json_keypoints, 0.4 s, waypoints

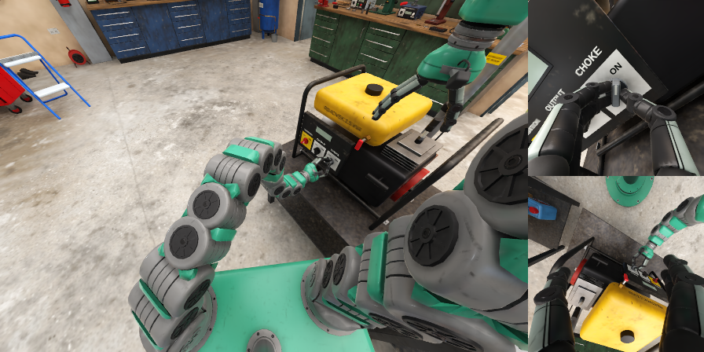R 352 -400 617, 0 0 -100, 48 87 0, 126, tips 0 -75 146, 12 74 147, -12 74 147. L 590 -399 200, 46 -89 0, -60 -31 -74, 7, tips 0 12 145, 12 -12 147, -12 -11 146. Camera 25 -8 865, 61 -7 -79, -11 -99 0
{"right": {"points": [351.9, -400.4, 736.8, 316.5, -464.3, 616.8, 387.4, -336.5, 616.8], "thumb": [0.0, -74.9, 145.6], "index": [11.5, 73.6, 146.7], "middle": [-11.5, 73.6, 146.7]}, "left": {"points": [534.5, -292.2, 199.5, 581.6, -403.0, 190.0, 597.9, -394.4, 210.1], "thumb": [0.0, 12.4, 145.2], "index": [11.5, -12.4, 146.7], "middle": [-11.5, -11.5, 146.5]}}

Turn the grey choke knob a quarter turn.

{"right": {"points": [352.0, -400.5, 736.8, 316.6, -464.4, 616.8, 387.4, -336.6, 616.8]}, "left": {"points": [530.2, -281.5, 199.2, 575.6, -393.3, 187.2, 595.6, -382.7, 211.9], "thumb": [0.0, 15.2, 144.5], "index": [11.5, -16.0, 146.0], "middle": [-11.5, -15.0, 145.8]}}
